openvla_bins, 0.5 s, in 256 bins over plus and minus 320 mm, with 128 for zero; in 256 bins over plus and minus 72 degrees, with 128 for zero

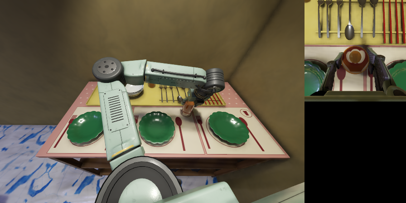R 219 7 597, 0 33 94, 100 0 0, 62. Base. Head -14 47. Camera 533, 0 -68 -73

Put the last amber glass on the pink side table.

128 128 128 128 128 128 172 128 128 128 128 128
